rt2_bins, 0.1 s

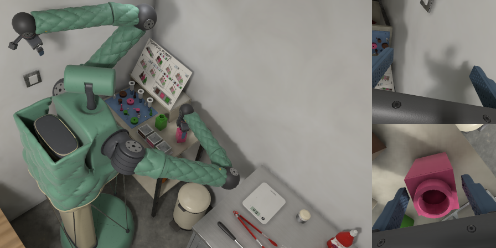R 628 -94 85, 0 0 -100, -52 -86 0, 76. L 8 362 749, 23 51 -83, -12 86 50, 110. Base. Camera -418 -879 1713, 52 38 -76, 72 -68 15

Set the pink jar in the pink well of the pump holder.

0 128 128 128 128 128 128 134 128 128 128 128 128 128 0 128 128 128
